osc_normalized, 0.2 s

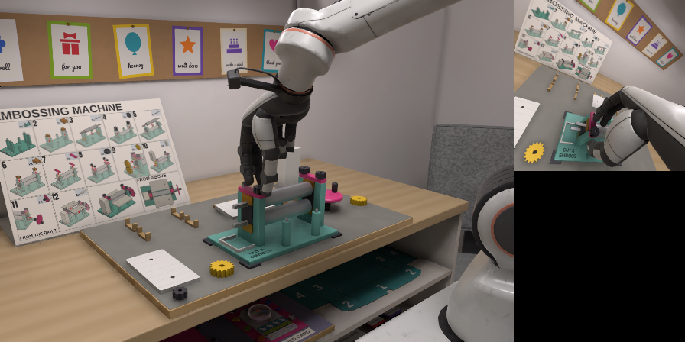R 488 96 162, 3 0 -100, 94 -35 3, 43, tips 21 34 176, 34 99 178, 9 99 178, -14 57 94, -30 55 85. Base. Camera -160 634 415, 75 -61 -27, -63 -78 2

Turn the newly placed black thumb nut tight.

[0.003, -0.002, -0.006, -0.008, 0.009, 0.009, 0.35, 0.000, 0.000, 0.000, 0.000, 0.000, 0.000, 0.000, 0.000, 0.000, 0.000, 0.000, 0.000, 0.000, 0.000, 0.000, 0.000, 0.000, 0.000]
